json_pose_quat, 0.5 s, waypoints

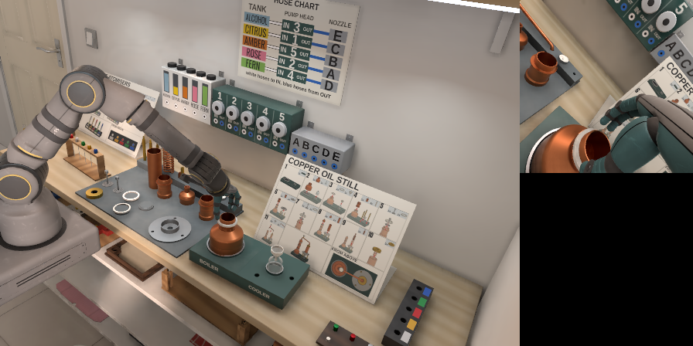R 456 -285 927, -1 0 -100, 100 1 -1, 50, tips 12 7 104, 20 69 105, 5 71 105. Base. Camera -276 -867 1590, 73 48 -49, 59 -81 9
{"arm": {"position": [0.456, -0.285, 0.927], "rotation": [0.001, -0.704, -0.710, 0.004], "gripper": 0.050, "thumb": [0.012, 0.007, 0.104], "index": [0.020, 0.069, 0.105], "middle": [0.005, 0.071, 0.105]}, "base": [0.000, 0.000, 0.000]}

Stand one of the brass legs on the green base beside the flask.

{"arm": {"position": [0.494, -0.083, 0.975], "rotation": [-0.001, -0.694, -0.720, 0.005], "gripper": 0.029, "thumb": [0.012, 0.019, 0.105], "index": [0.020, 0.060, 0.105], "middle": [0.005, 0.059, 0.105]}}
